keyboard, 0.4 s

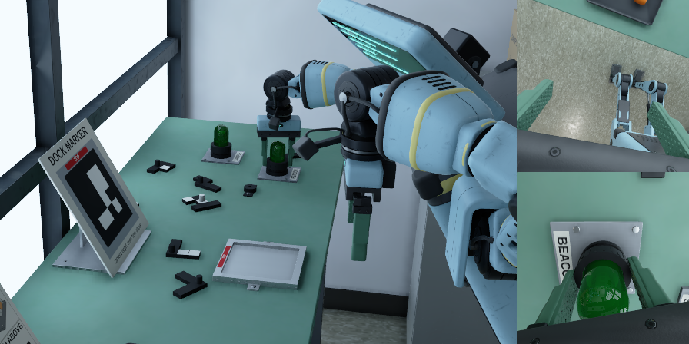R 77 811 2111, 1 100 0, -100 1 -7, 57. L 158 530 1101, 0 100 0, 6 0 100, 110. Base. Camera 849, 1 37 93, 100 -3 0

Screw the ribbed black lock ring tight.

R> e47 x10
